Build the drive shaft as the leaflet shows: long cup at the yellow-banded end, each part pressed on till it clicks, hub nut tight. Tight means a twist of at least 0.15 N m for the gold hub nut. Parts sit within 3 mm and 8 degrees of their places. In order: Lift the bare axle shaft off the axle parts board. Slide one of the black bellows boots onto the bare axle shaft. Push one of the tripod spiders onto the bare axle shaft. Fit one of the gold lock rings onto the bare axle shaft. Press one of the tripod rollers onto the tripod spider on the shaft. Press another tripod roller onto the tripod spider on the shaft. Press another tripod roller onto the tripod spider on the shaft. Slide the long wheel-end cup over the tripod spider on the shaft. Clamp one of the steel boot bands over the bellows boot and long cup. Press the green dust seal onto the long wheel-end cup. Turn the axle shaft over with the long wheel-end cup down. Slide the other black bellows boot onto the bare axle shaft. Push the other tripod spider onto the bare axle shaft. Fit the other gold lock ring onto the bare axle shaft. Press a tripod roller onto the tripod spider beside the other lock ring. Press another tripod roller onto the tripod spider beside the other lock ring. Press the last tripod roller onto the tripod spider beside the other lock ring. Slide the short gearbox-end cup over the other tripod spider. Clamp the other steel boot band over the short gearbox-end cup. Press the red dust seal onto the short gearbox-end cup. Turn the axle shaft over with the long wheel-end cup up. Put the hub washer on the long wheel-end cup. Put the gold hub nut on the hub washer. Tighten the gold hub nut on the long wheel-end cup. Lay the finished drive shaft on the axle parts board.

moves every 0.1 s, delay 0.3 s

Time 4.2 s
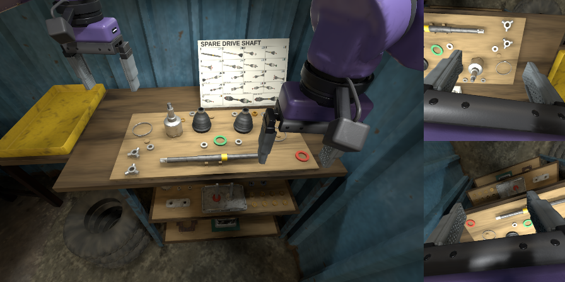C547 R535565300500600500400500508094e606524257 L445558347500600500400500508094e403524277 E504547

hold
R500498500 L500498500
R500493500e500493500 L500493500e500493500
R500485500e500485500 L500485500e500485500
R500478500e500478500 L500477500e500477500
R500471499e499474499 L500471499e502473500
R500469499e499473499 L500469499e503472499
R500470500e499473499 L500471500e502473500
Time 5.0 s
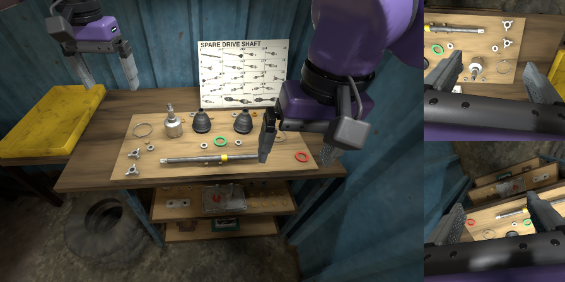C547 R535564300500600500400500508094e606523257 L444557347500600500400500508094e404523276 E504547

R500473500e500474500 L500473500e501474500
R500475500e500474500 L500475500e500475500
R500475500e500475500 L500475500e500475500
R500476500e500475500 L500475500e500475500
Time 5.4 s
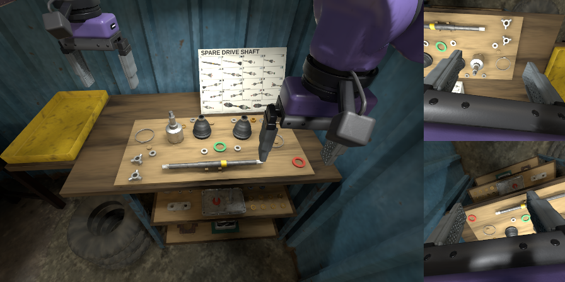C547 R535563300500600500400500508094e606523257 L445556347500600500400500508094e404523276 E504547

R500476500e500475500 L500476500e499475500
R500475500e500475500 L500475500e500475500
R500476500e500475500 L500476500e499476500
R500475500e500475500 L500475500e500475500
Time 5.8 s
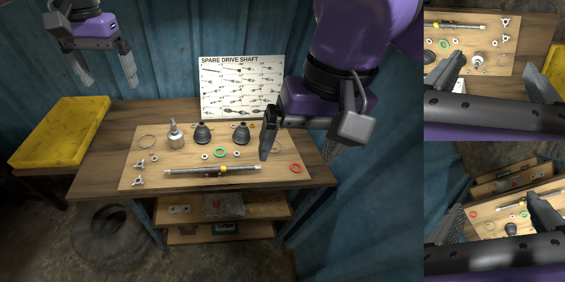C547 R535563300500600500400500508094e606523257 L445556347500600500400500508094e404523276 E504547

R500478500e501476501 L500478500e498476500
R500483500e502479502 L500483500e497479501
hold
hold
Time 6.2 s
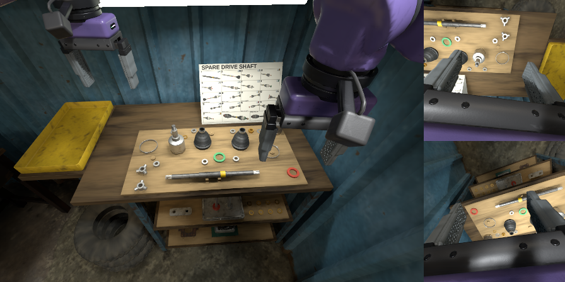C547 R535563300500600500400500508094e605523257 L445556347500600500400500508094e404523276 E504547

hold
R500499500 L500499500
hold
hold
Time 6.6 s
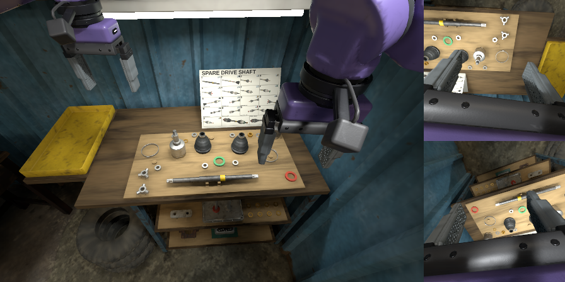C547 R535565300500600500400500508094e606524258 L445558347500600500400500508094e403524277 E504547

B500500502
B500500507
B500500516
B500500525
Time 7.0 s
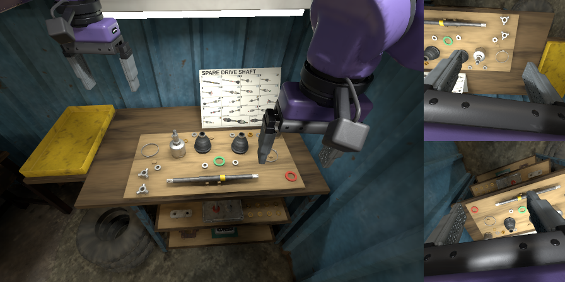C547 R535565300500600500400500508094e606524257 L444558347500600500400500508094e403524277 E504547

B500500534
L498500499 B500500541
B500500549
R499499500 B500500555
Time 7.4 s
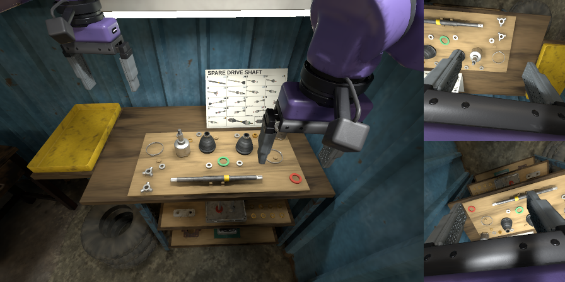C547 R535565300500600500400500508094e606524257 L444558347500600500400500508094e403524276 E504547

B500500562
L499499499 B500500567
R499500500 B500500572
L498500499 B500500576
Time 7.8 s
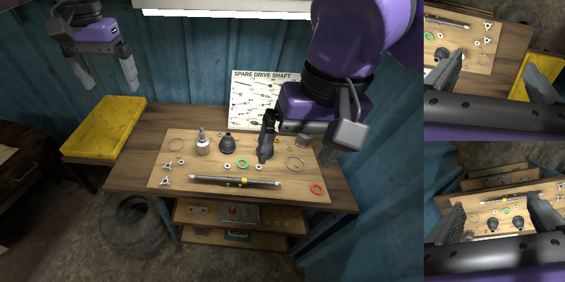C547 R535565300500600500400500508094e605524260 L444558347500600500400500508094e402524274 E504547

B500500580
B500500582
B500500583
B500500584
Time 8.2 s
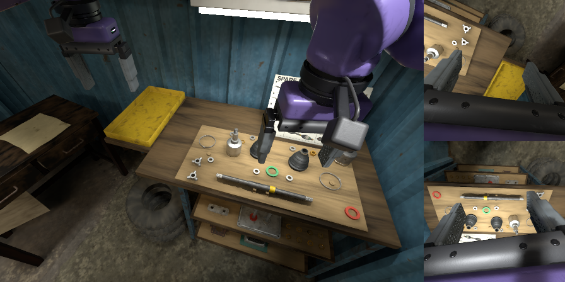C547 R535565300500600500400500508094e606524257 L444558346500600500400500508094e403524276 E504547

B500500585
B500500584
B500500581
B500500578
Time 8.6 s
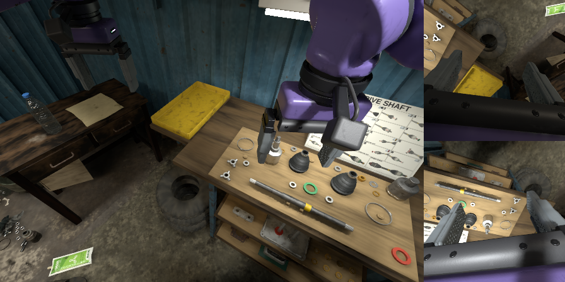C547 R535565300500600500400500508094e604524261 L444558346500600500400500508094e401524273 E504547

B500500574
B500500570
L501499500 B500500565
B500500559
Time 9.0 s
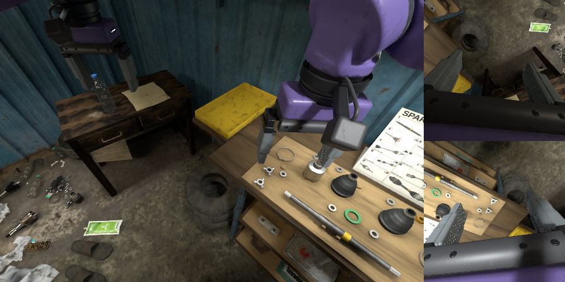C547 R535565300500600500400500508094e606524257 L444558346500600500400500508094e403524276 E504547

B500500552
B500500545
B500500537
L502500500 B500500529
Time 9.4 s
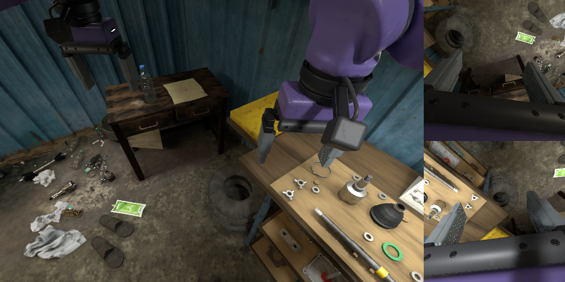C547 R535565300500600500400500508094e605524260 L444558346500600500400500508094e402524274 E504547

R501500499 B500500521
B500500512
R502500499 L502500500 B501500503
B505500491
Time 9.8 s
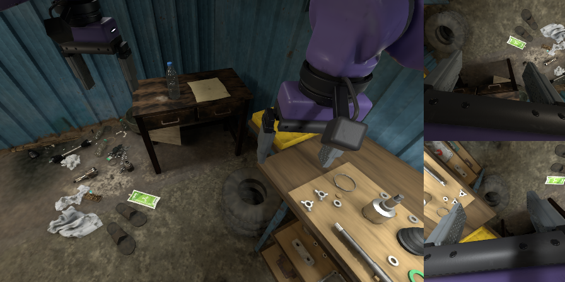C547 R535565300500600500400500508094e606524258 L444558347500600500400500508094e403524276 E504547

B511500477
L502500502 B518499462
B525499450
R503501504 L503501505 B531498440
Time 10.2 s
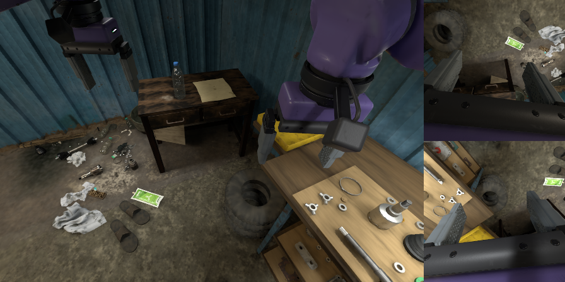C547 R535565300500600500400500508094e606524258 L445558347500600500400500508094e404524277 E504547

B535498432
B537498427
R502500499 B538497426
L502499498 B538497425
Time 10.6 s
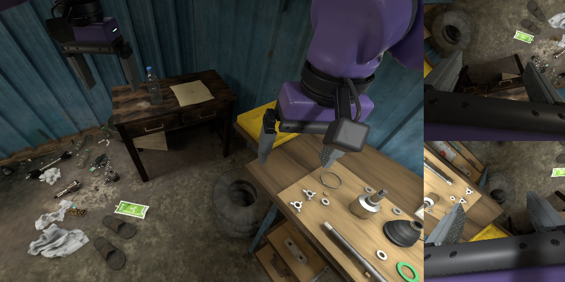C547 R535565300500600500400500508094e606524258 L445558347500600500400500508094e404523277 E504547

B536498430
B533498437
B529498444
B523499455
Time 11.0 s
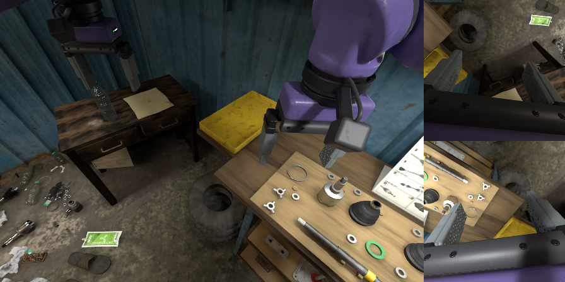C547 R535565300500600500400500508094e608524256 L445558347500600500400500508094e406523281 E504547

R499499498 L499499498 B516499470
L498499497 B508500484
R497499497 L496499496
hold
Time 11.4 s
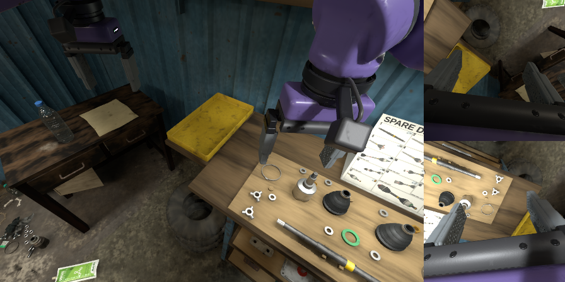C547 R535565300500600500400500508094e606524256 L445558347500600500400500508094e404523276 E504547

hold
hold
hold
E498500
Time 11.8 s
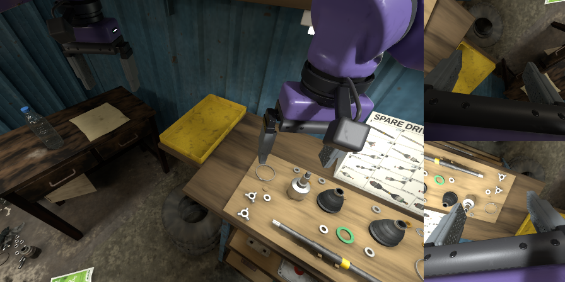C547 R535565300500600500400500508094e606524257 L445558347500600500400500508094e404523277 E504547

E481499
E452497
E421495
E405494
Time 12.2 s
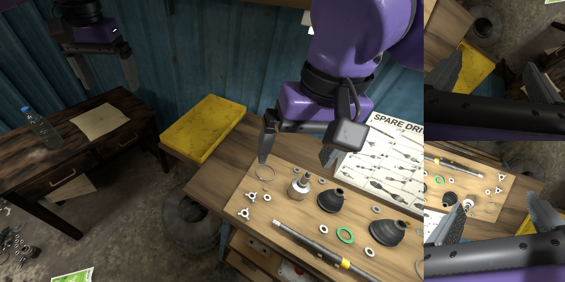C547 R535565300500600500400500508094e606524257 L444558347500600500400500508094e403523276 E504547

E410494
E437496
hold
hold
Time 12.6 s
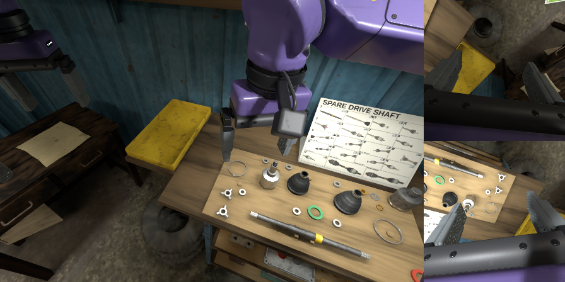C546 R516565306500600500402500482094e595524284 L416558328500600500402500481094e395524249 E489546

hold
hold
hold
hold
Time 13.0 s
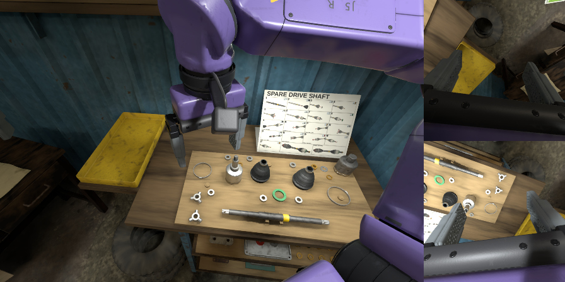C545 R499565308500600500408500461094e581525303 L397558307500600500408500461094e393524226 E477545

R502502502500503500460
R505504505501508500460
R511510511502519500460
R516515518503530501489
R521520523504539501500
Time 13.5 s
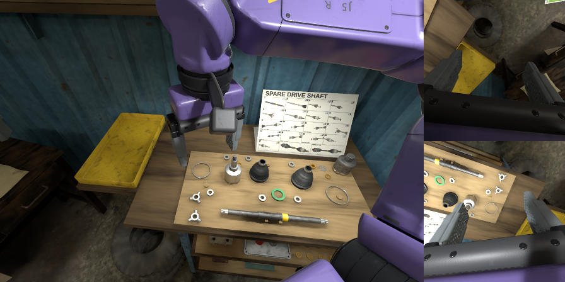C545 R499566308500600500407500462071e581525303 L397558307500600500408500461094e393524226 E477545

R524522526504543501500
R525524527505545502500
R525524527505545502500
R525523527505545503500
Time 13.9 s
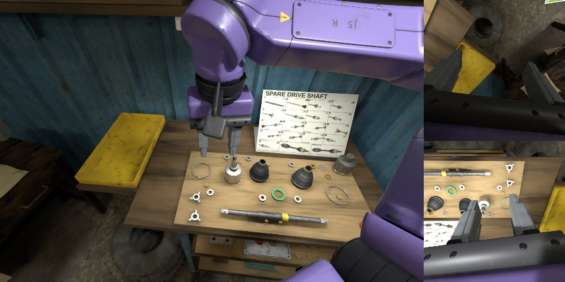C545 R505571314500600504400500498044e586528303 L397558307500600500408500461094e393524226 E477545

R525523527505545503500
R525523527505545504500
R525523527505545505500
R525523527505544505500
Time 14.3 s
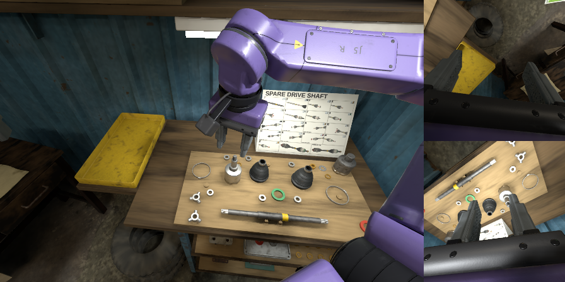C545 R513580324500600509414496551044e594534303 L397558307500600500408500461094e393524226 E477545

R525523527506544506500
R525523527506544506500
R525523527506545507500
R525523527505545508500
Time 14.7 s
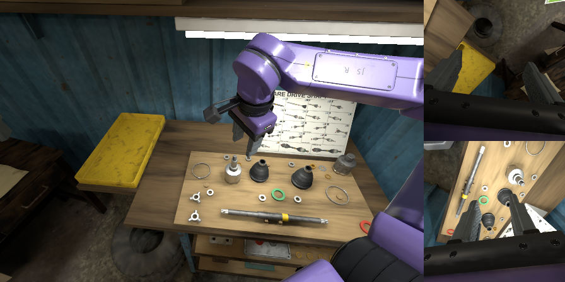C545 R522588334501599514453488588044e601541303 L397558307500600500408500461094e393524226 E477545

R525524527505544508500
R525524527505544509500
R524523527506544509500
R524523527506544510500
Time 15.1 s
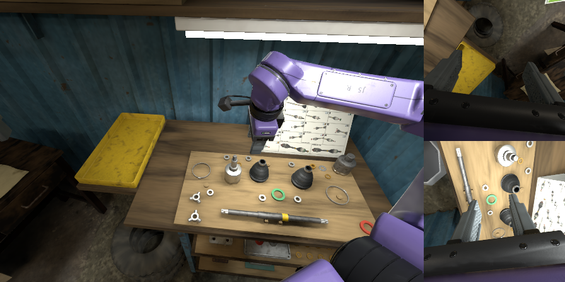C545 R531596343501598520507480598044e607550302 L397558307500600500408500461094e393524226 E477545

R525523527506544511500
R525523528506544511500
R525523528506543512500
R525523527506543512500
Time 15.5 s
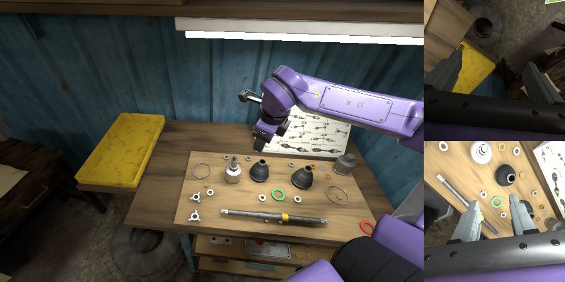C545 R540605353502597525558478578044e612558300 L397558307500600500408500461094e393524226 E477545

R525523527506543513500
R524522526506541513500
R522520524506538512500
R517515518504528509500
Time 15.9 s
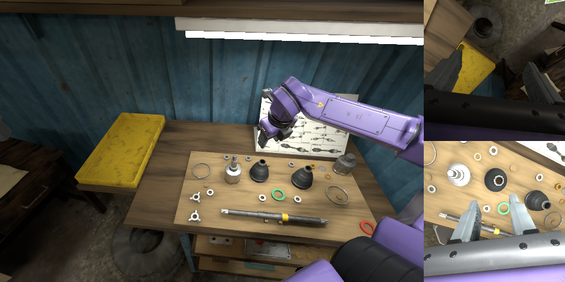C545 R547612361502595530589485542044e615567298 L397558307500600500408500461094e393524226 E477545

R511510512503518506500
R505504505502509503500
hold
hold
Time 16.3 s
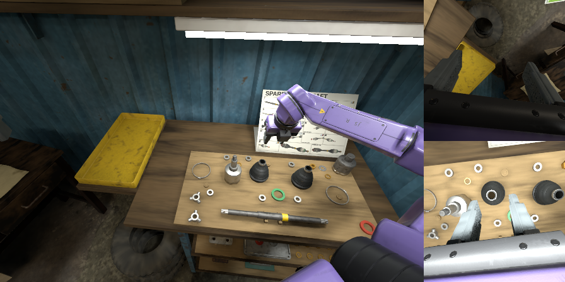C545 R555619369503594534600497497044e617572296 L397558307500600500408500461094e393524226 E477545

hold
R500500500
R500501500500499500497 L501500500500500500468
R500503497498496499500 L503503500498498498500
